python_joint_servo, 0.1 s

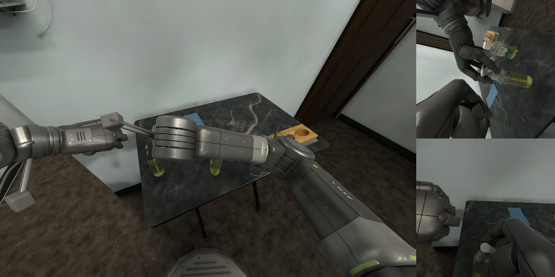R joints 82 4 -67 113 38 -94 102, 436 156 175, 0 50 -87, 100 0 0, 17, tips 15 28 125, 24 58 126, 7 61 126, -10 40 59, -21 40 53. L joints 135 86 -116 132 92 -41 -36, 447 249 192, 57 4 -82, -25 96 -13, 0, tips 21 -44 80, 17 -48 125, 6 -44 74, -10 -40 66, -22 -39 60. Torso joints 178. Base. Head -3 37. Camera 164 -1 510, 69 -4 -72, -5 -100 1
right.servo_j([1.433, 0.068, -1.175, 1.971, 0.660, -1.649, 1.773])
right.gripper.move(0.017)
right.move_thumb(0.015, 0.028, 0.125)
right.move_index(0.024, 0.058, 0.126)
right.move_middle(0.007, 0.061, 0.126)
right.move_ring(-0.010, 0.040, 0.059)
right.move_little(-0.021, 0.040, 0.053)
left.servo_j([2.355, 1.495, -2.016, 2.312, 1.611, -0.710, -0.625])
left.gripper.move(0.000)
left.move_thumb(0.021, -0.044, 0.080)
left.move_index(0.017, -0.048, 0.125)
left.move_middle(0.006, -0.044, 0.074)
left.move_ring(-0.010, -0.040, 0.066)
left.move_little(-0.022, -0.039, 0.060)
torso.move(0.178)
base.move(0.000, 0.000, 0.000)
head.move(-0.047, 0.637)

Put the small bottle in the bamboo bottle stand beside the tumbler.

right.servo_j([1.610, 0.106, -1.142, 1.951, 0.849, -1.653, 1.798])
right.gripper.move(0.002)
right.move_thumb(0.016, 0.041, 0.121)
right.move_index(0.023, 0.051, 0.124)
right.move_middle(0.006, 0.055, 0.123)
right.move_ring(-0.010, 0.041, 0.058)
left.servo_j([2.351, 1.494, -2.020, 2.311, 1.606, -0.705, -0.625])
left.move_thumb(0.022, -0.044, 0.081)
left.move_middle(0.006, -0.043, 0.075)
torso.move(0.180)
